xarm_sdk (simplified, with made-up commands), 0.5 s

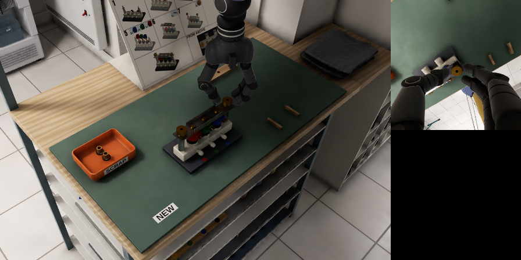R 717 -92 135, -4 -3 -100, -68 -74 5, 27, tips 0 -26 177, 15 24 178, -15 24 178. Base. Camera 297 534 785, 44 -54 -72, -75 -66 4
arm.set_servo_cartesian([717.1, -91.8, 135.4, 177.1, 0.3, -42.6])
arm.set_gripper_position(152)
arm.move_thumb(0.0, -25.8, 176.6)
arm.move_index(15.2, 24.3, 177.6)
arm.move_middle(-15.2, 23.8, 177.6)
base.move(0.0, 0.0, 0.0)

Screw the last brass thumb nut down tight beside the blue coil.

arm.set_servo_cartesian([715.3, -91.5, 136.2, 177.4, 0.0, 17.4])
arm.set_gripper_position(153)
arm.move_thumb(0.0, -25.3, 176.5)
arm.move_index(15.2, 24.4, 177.5)
arm.move_middle(-15.2, 23.6, 177.5)
